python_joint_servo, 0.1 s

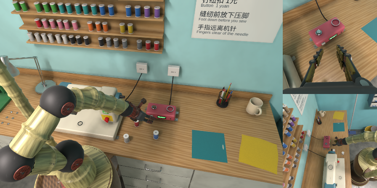R joints -18 -39 93 89 -62 4 -114, 519 146 116, 57 12 -82, 22 -98 1, 51. Torso joints 304. Camera 101 -514 1126, 35 61 -71, 84 -54 -5
arm.servo_j([-0.323, -0.684, 1.623, 1.552, -1.080, 0.070, -1.985])
arm.gripper.move(0.051)
torso.move(0.304)

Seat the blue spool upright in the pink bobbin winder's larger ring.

arm.servo_j([-0.324, -0.753, 1.671, 1.569, -1.309, 0.082, -1.734])
